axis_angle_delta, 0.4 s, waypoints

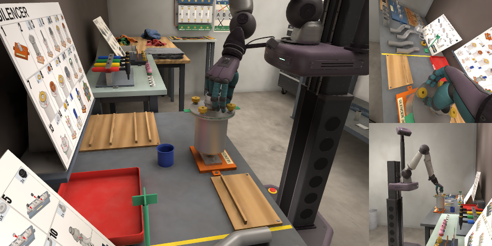R 384 221 202, 0 0 -100, 67 74 0, 30, tips 13 23 125, 24 68 125, 6 68 126, -10 40 64, -21 39 58. Base. Camera 600 894 469, -14 -90 -42, -99 14 2

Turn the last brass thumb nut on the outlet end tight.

position: -3.4 -1.5 0.0; rotation: 0.12 0.10 0.99 0.4; gripper: 2.7; thumb: 0.4 0.4 0.0; index: 0.0 0.0 0.0; middle: 0.0 0.0 0.0; ring: 0.0 0.0 0.1; little: 0.0 0.0 0.2
base: 0.0 0.0 0.0
